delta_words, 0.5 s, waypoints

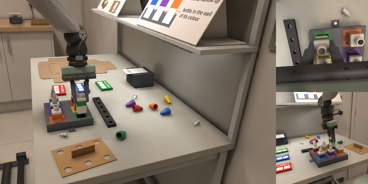R -187 369 783, 8 98 -19, -92 0 -39, 31. Base. Camera 465, 2 39 92, 100 -5 0

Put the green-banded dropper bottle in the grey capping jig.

R left 2 down 7 near 1 tipaway 0 close 10
